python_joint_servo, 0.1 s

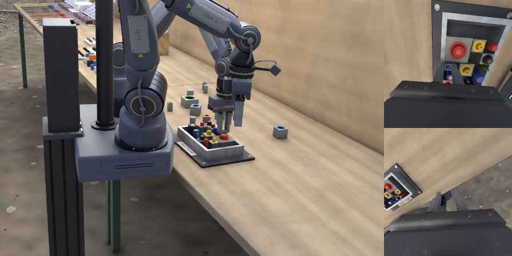R joints 18 -9 4 122 -21 63 13, 290 -323 1082, 0 0 -100, -30 -95 0, 33. L joints -24 45 4 112 -35 38 -22, 382 26 916, 0 0 -100, -99 -17 0, 18. Torso joints 575. Base. Camera -196 -1515 1534, 27 90 -35, 96 -27 5
right.servo_j([0.306, -0.157, 0.073, 2.134, -0.368, 1.106, 0.227])
right.gripper.move(0.033)
left.servo_j([-0.427, 0.784, 0.072, 1.954, -0.608, 0.663, -0.389])
left.gripper.move(0.018)
torso.move(0.575)
base.move(0.000, 0.000, 0.000)

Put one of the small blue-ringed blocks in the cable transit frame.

left.servo_j([-0.426, 0.795, 0.066, 1.954, -0.614, 0.652, -0.385])
left.gripper.move(0.028)
